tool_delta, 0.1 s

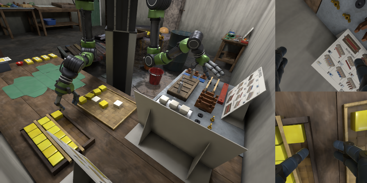R -324 539 564, 0 100 0, 61 0 80, 47, tips 0 -33 145, 12 31 147, -12 31 147. L 479 335 681, 60 56 -57, 19 59 79, 126, tips 0 75 145, 12 -74 147, -12 -74 147. Base. Camera 622, 6 58 81, 99 -11 0

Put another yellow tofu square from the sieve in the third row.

R470566499500500502501t500500500i500500500 L500500500i500500500m500500500 B500500500
